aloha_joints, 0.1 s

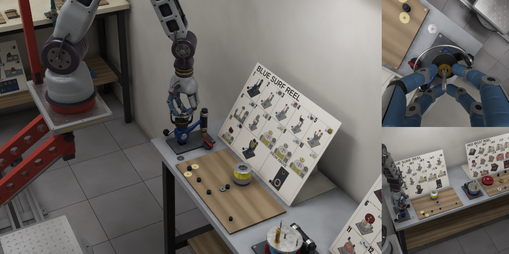R joints 34 24 134 0 23 -160, 567 -218 122, 0 0 -100, -58 81 0, 19, tips 19 -18 147, 18 17 147, -18 6 147, -18 -7 147. Torso joints 481. Base. Camera -119 -1538 1105, 39 72 -58, 88 -47 1
[0.597, 0.413, 2.331, 0.000, 0.401, -2.787, 0.15, 0.019, -0.018, 0.147, 0.018, 0.017, 0.147, -0.018, 0.006, 0.147, -0.018, -0.007, 0.147, 0.481, 0.000, 0.000, 0.000]

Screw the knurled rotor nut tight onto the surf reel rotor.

[0.605, 0.419, 2.319, 0.003, 0.407, -2.505, 0.01, 0.019, 0.004, 0.137, 0.018, -0.014, 0.130, -0.018, -0.022, 0.128, -0.018, 0.022, 0.129, 0.481, 0.000, 0.000, 0.000]
